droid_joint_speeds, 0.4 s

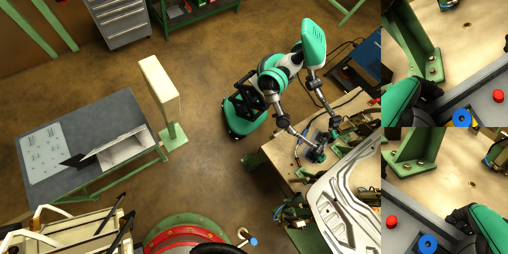R joints 62 9 -35 38 48 -50 -4, 703 -117 18, -10 20 -98, 96 26 -5, 54, tips 15 12 124, 21 88 127, 4 73 125, -13 77 121, -27 83 109. L joints 52 6 -35 57 20 -56 34, 677 60 18, -5 -22 -97, -100 -5 6, 52, tips 15 -10 124, 21 -81 125, 4 -72 125, -13 -72 121, -28 -89 109. Torso joints 199. Base. Camera 195 -1096 1415, -25 24 -94, 67 75 2

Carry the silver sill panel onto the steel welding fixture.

[0.00, 0.00, 0.00, 0.00, 0.00, 0.00, 0.00, 0.59, -0.001, -0.063, 0.015, -0.001, 0.018, -0.001, -0.001, 0.034, 0.012, 0.000, -0.006, 0.000, -0.001, 0.003, -0.001, 0.00, 0.00, 0.00, 0.00, 0.00, 0.00, 0.00, 0.66, -0.004, 0.069, 0.015, 0.002, -0.037, 0.005, -0.001, -0.016, 0.004, -0.002, -0.007, 0.002, 0.000, 0.000, 0.000, 0.000, 0.000, 0.000, 0.000]
